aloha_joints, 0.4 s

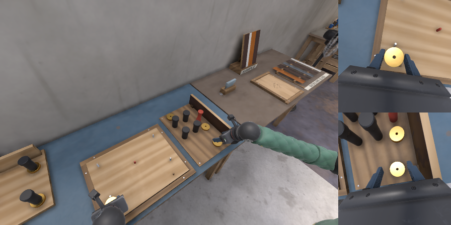R joints 6 41 -30 132 -163 87 45, 589 -228 67, 53 1 -85, 2 -100 0, 65. L joints 62 77 -96 130 -150 56 73, 592 384 75, 52 -1 -85, -2 -100 0, 53. Torso joints 800. Base. Camera 344 297 795, 55 -39 -74, -55 -83 3
[1.084, 1.343, -1.675, 2.271, -2.621, 0.975, 1.274, 0.48, 0.102, 0.716, -0.525, 2.309, -2.840, 1.518, 0.785, 0.59, 0.800, 0.000, 0.000, 0.000]

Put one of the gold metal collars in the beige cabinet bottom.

[1.090, 1.302, -1.658, 2.212, -2.587, 0.967, 1.247, 0.39, 0.079, 0.722, -0.544, 2.269, -2.866, 1.455, 0.791, 0.59, 0.800, 0.000, 0.000, 0.000]
